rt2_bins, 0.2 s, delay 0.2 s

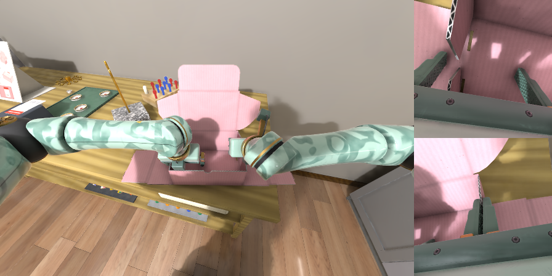R 537 -116 79, 75 1 -66, 1 -100 -1, 3. L 498 76 17, 31 -1 -95, -3 -100 0, 110. Base. Head 0 46. Camera 222 -1 428, 70 0 -72, 0 -100 0

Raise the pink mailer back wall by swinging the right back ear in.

0 127 128 128 129 127 129 246 128 128 128 128 128 128 0 128 128 128 128 128
